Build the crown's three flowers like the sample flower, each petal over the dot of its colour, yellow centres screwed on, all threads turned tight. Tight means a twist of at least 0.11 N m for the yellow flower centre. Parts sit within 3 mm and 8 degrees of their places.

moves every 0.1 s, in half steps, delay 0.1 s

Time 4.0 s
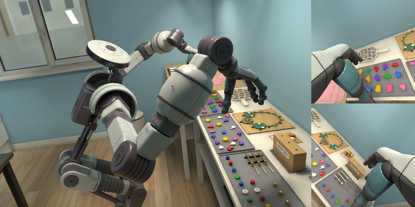C522 R565595457500600500593500537119t521486652i530630654m506630655e465619422 L550607637500600500407500463119t522514652i530370654m506370654e467583724

hold
Li499500500m500502500
Li497500500m500524498
Li495500500m500553482
Li493500499m502566454
Lm503548449
Lm502521464
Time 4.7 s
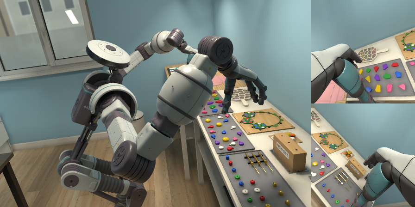C522 R565595457500600500593500537119t521486652i530630654m506630655e465619422 L550607637500600500407500463089t522514652i523373654m507435622e467583724

hold
Lm500502492
Lm500500494
R500496500 L500494500e506510499
R498484500e511498504 L498482500e517524495
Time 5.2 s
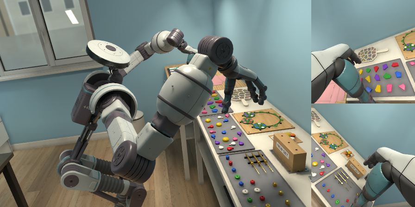C522 R565595457500600500593500537119t521486652i530630654m506630655e465619422 L550607637500600500407500463083t522514652i522374654m508446594e467583724

R498468500e519494506 L498468498e524528493
R498454500e523482507 L500458498e525518489
R500450500500500500500e517470505 L500452500e521504486
R498454500e511466504 L498454500e515498487
R500460500e507468504 L498460500e512490490
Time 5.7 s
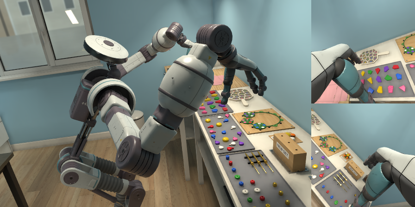C522 R564585457501600500593499537119t521486652i530630654m506630655e469615423 L550597637500600500407500463083t522514652i522374654m508445593e471587721

R500460500e505464503 L500460500e510486490
R502454500e505460503 L502456500e509486487
R500452500e504458501 L500454500500500498500e509486485
R500456500e505462503 L500458500e509486485
R500458500e504464501 L500456500e509484484
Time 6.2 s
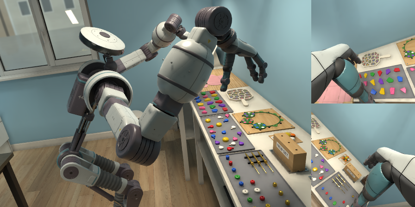C522 R564573457500600500593500537119t521486652i530630654m506630655e471605424 L550585637501600500407501463083t522514652i522374654m508445593e474584718

R500458498e504464501 L502460500e509484484
R500466498e502468500 L500466500e507488487
R502468500e502470502 L502470500e509494484
R502474502e502474502 L502476500500500502500e510500482
R502488502e505490503 Le509510485
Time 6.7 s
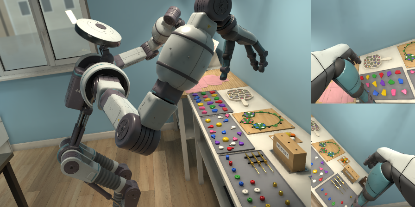C522 R564563457500600500593500537119t521486652i530630654m506630655e472595424 L550575637501600500407501463083t522514652i522374654m508445593e476581715

R502500500
hold
L500494498
hold
hold
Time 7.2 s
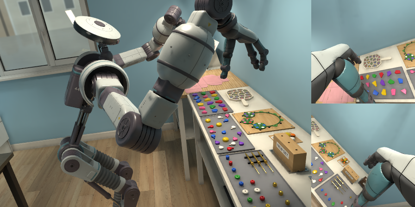C522 R565563457500600500593500537119t521486652i530630654m506630655e473594424 L550575637500600500407500463083t522514652i522374654m508445593e477582713

B500500495
B501500484
B502500469
B503500454
B504500442
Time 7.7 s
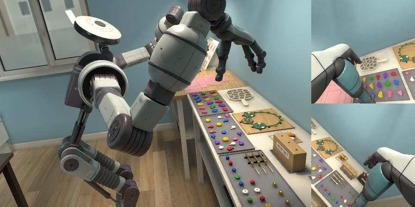C522 R558563447500600500595500531119t521486652i530630654m506630655e466594421 L554575628500600499405500469083t521514652i522374654m508445593e484582709

B505500433
B505499428
B505499425
B505500426
B504500429
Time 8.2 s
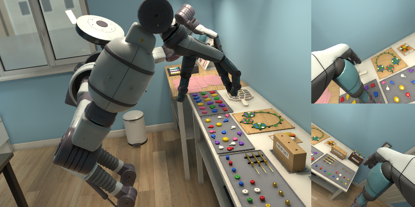C522 R522563409500600500600500506119t521486652i530630654m506630655e429594408 L564575585500600499400500494083t522514652i522374654m508445593e515582683

B504500436
B504500446
B503500459
B502500473
B501500488
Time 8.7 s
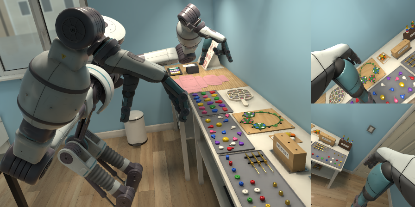C522 R487563387501600500599499486119t521486652i530630654m506630655e393594404 L564575550500600500401500514083t522514652i522374654m508445593e537582654

hold
hold
hold
hold
hold
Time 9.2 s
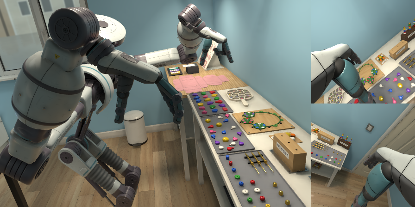C522 R486563386500600500599500485119t521486652i530630654m506630655e390594404 L564575549500600499401500515083t522514652i522374654m508445593e539582651

L496520499500492500500t500497501i500503501e499500504
L492544500500482500500t500494501i500507500e497494514
L485570501500470500500t500491501i500510500e496488520
L482586500500462500500t500490500i500510499e495474515
L480602500502456500500t499490500i499509500e496468509
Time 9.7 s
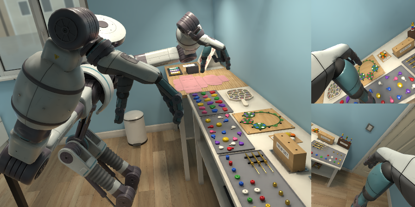C522 R486563386500600500599500485119t521486652i530630654m506630655e390594404 L561586549500600499400500499070t522506653i522384655m508445593e538581653

L478606498500454500500t499489500i499510500e498464500
L476608497500452500500t500489500i500511495e500466488
L478606498500452500500t500490499i501511489e502470478
L478604498500454500500t501490494i503509485e503472464
L478610500502454502500t502489487i503508486e506486460
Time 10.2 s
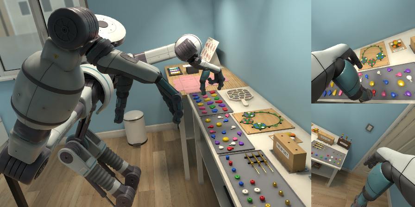C522 R486563386500600500599500485119t521486652i530630654m506630655e390594404 L556614548501600499409500458045t521489653i522402646m508445593e538573652

L480598498502456500500t502489482i502509491e505476456
L482588498500462500500t501492486i501509496e501460455
L486566499500470500500t501493492e499460463
L489544502500480502500t500492498i500505500e502474472
L494520499500490500500t500491499i500503500e499484485
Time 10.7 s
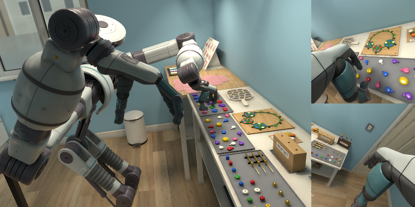C522 R486563386500600500599500485119t521486652i530630654m506630655e390594404 L551637548500600500429500430023t524474633i525415635m508445593e539566641

Lt500502502m500500499e499492494
Lt501497498i501508497m500500497
Lt500501499i500501500m501500500
Lt500496499m500500501
Lt500496499i500501500m500500501
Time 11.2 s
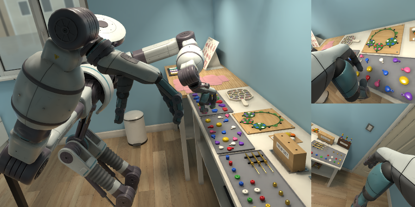C522 R486563386500600500599500485119t521486652i530630654m506630655e390594404 L551639548500600500431500428015t524469632i526420634m509446592e539563639

Lt501491498i501508497m500500496
Lt500499501i500499501m500500501
L500502498
L501518494500504500500i499494502m500500502e498486489
L501540486500510502500e496476477
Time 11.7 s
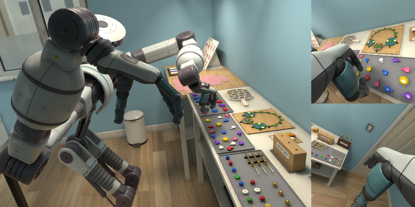C522 R486563386500600500599500485119t521486652i530630654m506630655e390594404 L551639548500600500430500428012t524465633i526419635m509446593e539564639

L503566476500516500500e496468467
L504586470500520500500e502496462
L504588468500522500500e507524467
Re500500500 L502586472500520500500e509544473
L502564478498516500500e506536479
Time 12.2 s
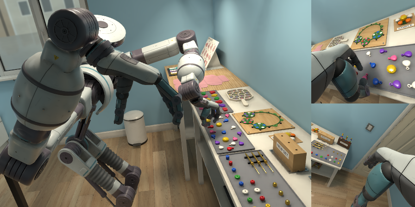C522 R485563386500600500599500485119t521486652i530630654m506630655e390594404 L551659541500600501420500440014t524466634i526418635m509446593e539562631

L501546486498512500500e504526489
L499524494
hold
hold
hold
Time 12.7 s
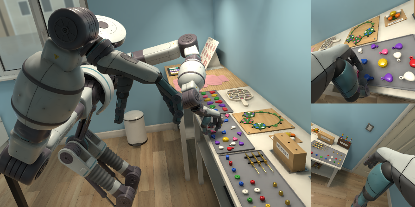C522 R486563386500600500599500485119t521486652i530630654m506630655e390594404 L552667538500600500416500446014t524466634i526418635m509446592e540567627

hold
L503506496500502500500
L504514493500504500500
L501520494
L500524498t500498500i500502500
L500520500t500495500i501505500
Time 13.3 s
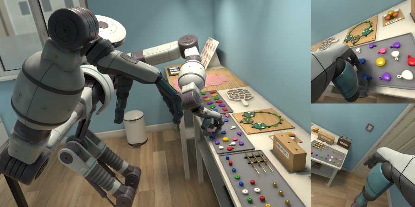C522 R486563386500600500599500485119t521486652i530630654m506630655e390594404 L552669538500600500415500447014t524466634i526418635m509446592e540569627

L500514500
Li501505500
Li500505500
Li500505500
Lt500502499i500500499
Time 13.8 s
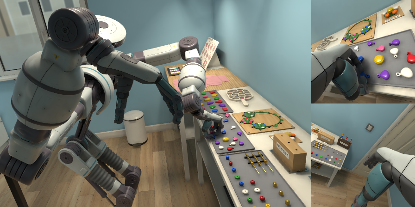C522 R486563386500600500599500485119t521486652i530630654m506630655e390594404 L552672537500600500415500447006t524461634i527424635m509446592e541571626

Lt500498498i500502498m500500499
Lt501495497i501504497m500501496
Lt500492497i501507497
Li501507498m500500496
Lm500500496
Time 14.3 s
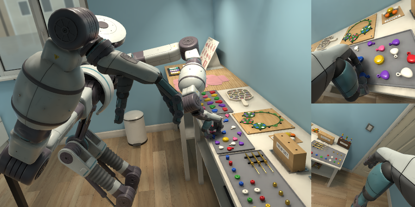C522 R486563386500600500599500485119t521486652i530630654m506630655e390594404 L552672537500600500415500447005t524462633i527425635m509446589e541571626

Lt501493497m500500496
Lm500500496
L500492500
L504480501i501507496m500500496
L523468507500490500500e497478505
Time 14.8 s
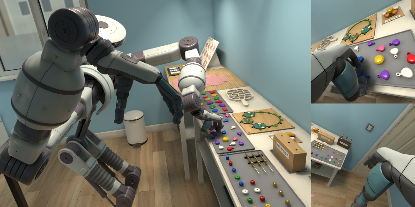C522 R486563386500600500599500485119t521486652i530630654m506630655e390594404 L552672537500600500415500447005t524462633i527425636m509446583e540571626

L547462511500478500500e497480505
L578460518500464500500m500499498e498488508
L599466526500454500500e500500500
L612478531500446500500e502510492
L618488530500444500500e503518476
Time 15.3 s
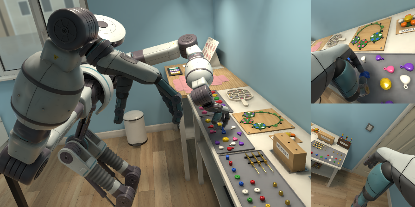C522 R485563386500600500599500485119t521486652i530630654m506630655e390594404 L567663541500600500430500429006t525462633i527426635m509445579e540568628

L620500530502444500500e502528468
L620500530502444498500e503534456
L610506530501446496500e501536453
L599510526501452496500e498536451
L576514519501464496500
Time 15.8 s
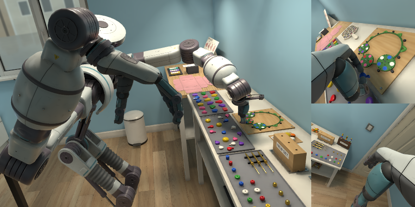C522 R486563386500600500599500485119t521486652i530630654m506630655e390594404 L598661550499600500474499403006t525462633i527426635m509445579e541575619

L550524514502476498500
L525522505
L508514500500498498500
L500508500
L500506502500500498500
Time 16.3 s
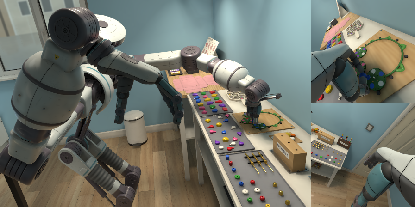C522 R486563386500600500599500485119t521486652i530630654m506630655e390594404 L610666552499600500493500400006t525462633i527426635m509445579e540583611

L500504500500500498500
hold
hold
hold
hold
L502504502500504500500
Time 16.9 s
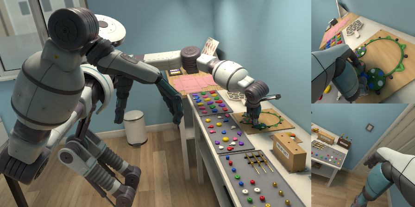C522 R486563386500600500599500485119t521486652i530630654m506630655e390594404 L610666553500600500493500400006t525462633i527426635m509445579e540583611

L502508502500506500500
L502506500
hold
hold
hold
hold
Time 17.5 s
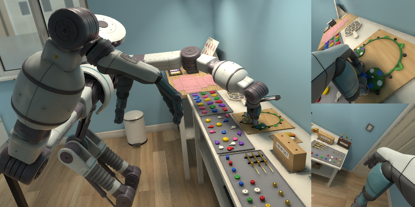C522 R486563386500600500599500485119t521486652i530630654m506630655e390594404 L610667553500600500491500400006t525462633i527426635m509445579e540583611

hold
hold
L500502502
Lt499493497i501508496m500499499
L500506502
L500508500
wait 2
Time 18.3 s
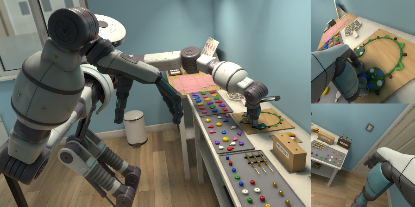C522 R486563386500600500599500485119t521486652i530630654m506630655e390594404 L610668553500600500491500400007t524462633i527426635m509444578e540584612

hold
hold
hold
L500502500500496500500
L498504498500492500500t500495498i501506497
L498504498t500498499i500502499
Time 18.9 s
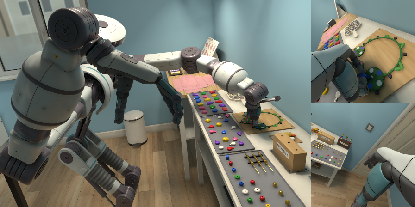C522 R486563386500600500599500485119t521486652i530630654m506630655e390594404 L610669553500600500492500400007t524462633i527426635m509444578e540584611

L500504500t500501500i500499500
hold
Lt500502500i500498500
Lt500503500i499495500m500501505
Lt500503500i499494500m500501507
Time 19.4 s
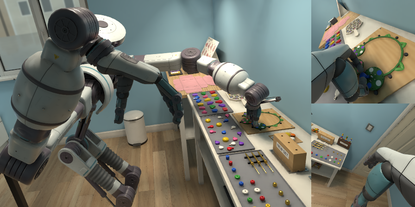C522 R486563386500600500599500485119t521486652i530630654m506630655e390594404 L610670553500600500494500400008t524463633i527425635m509444578e540585610

Lt500501500m500500507
Lm500500508
Lm500500507
Lm500501506
L500498500
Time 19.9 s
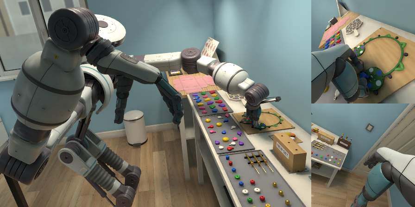C522 R486563386500600500599500485119t521486652i530630654m506630655e390594404 L610669553500600500494500400012t524465633i526419635m509445590e540585610

L500490500
L496478499t501501500i500499500
L478468500500506500500e502466523
L453464499500516500500
L423470497500526500500
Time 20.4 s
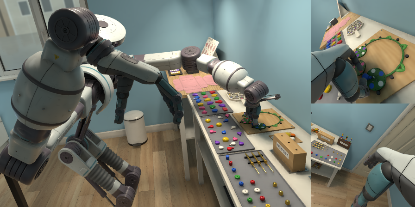C522 R486563386500600500599500485119t521486652i530630654m506630655e390594404 L608666553500600500493500400013t524465633i526418635m509446593e540582613

L401484496500532502500
L387494496500538502500e500466559
L381498493500540502500e497466555
L377500492500542502500e496468540
L379504494500540502500e497480536
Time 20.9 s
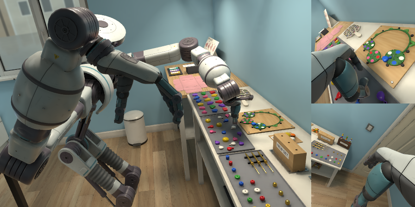C522 R486563386500600500599500485119t521486652i530630654m506630655e390594404 L583661552501600500464500407013t524466633i526418635m509446593e540572628

L387510496500538502500e497486524
L397524496501534504500e500500512
L424522495501526504500e500500502
L447526498501516504500
L474514499500508502500
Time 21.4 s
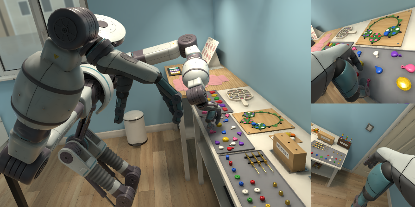C522 R485563386500600500599500485119t521486652i530630654m506630655e390594404 L555665550501600500436500423013t524466633i526418635m509446593e540569634

hold
L500500500
hold
hold
hold
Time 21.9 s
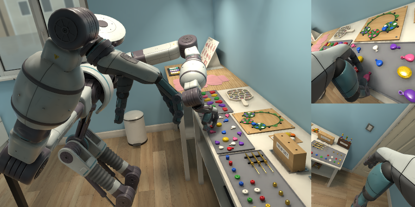C522 R486563386500600500599500485119t521486652i530630654m506630655e390594404 L552667550500600500433500425013t524466633i526418635m509446593e540570634

L502506498500498500500
L505512497500494500500
L503520496
L500522498t500498500i500502500
L500518500t500495500i501505500
L500512500
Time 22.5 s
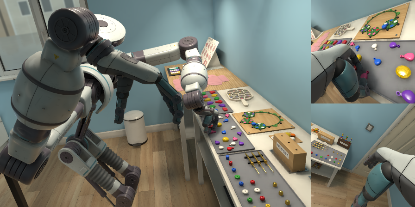C522 R486563386500600500599500485119t521486652i530630654m506630655e390594404 L552671550500600500435500424013t524465633i526418635m509446593e540572632

L500506500i501505500
Li500505500
Li500505500
Lt500502500i500501500
Lt500499498i500502498m500500499
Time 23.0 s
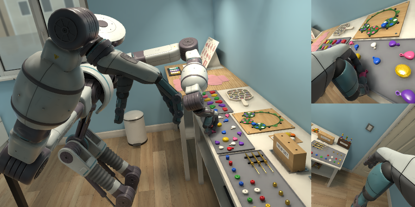C522 R486563386500600500599500485119t521486652i530630654m506630655e390594404 L553672550500600500435500424005t524462633i526425636m509446593e541574632

Lt500496497i501504497m500501496
Lt500492498i501508497
Lm500500496
Lm500500496
Lt501493497m500500496
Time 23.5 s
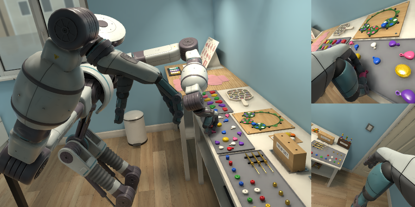C522 R486563386500600500599500485119t521486652i530630654m506630655e390594404 L553672550500600500435500424005t524462633i527426636m509447589e541574632

L500500500m500500496
L500492500
L504482501500498500500m500500496
L520470504500490500500e498478502
L539462510500478500500e498480502
